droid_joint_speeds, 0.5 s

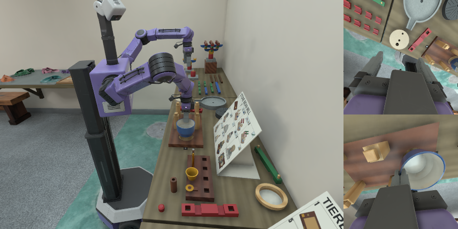R joints 125 32 44 116 -53 -67 99, 449 -136 888, 0 0 -100, -26 -97 0, 6. L joints 143 41 41 81 -18 -109 57, 558 319 1117, -1 1 -100, 0 -100 -1, 94. Torso joints 726. Base. Camera 247 -1053 1434, 11 87 -47, 99 -15 -4

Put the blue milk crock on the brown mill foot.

[-0.04, 0.01, 0.03, -0.01, -0.03, -0.02, 0.02, 1.00, 0.00, 0.00, 0.00, 0.00, 0.00, 0.00, 0.00, 0.00, 0.001, 0.000, 0.000, 0.000]
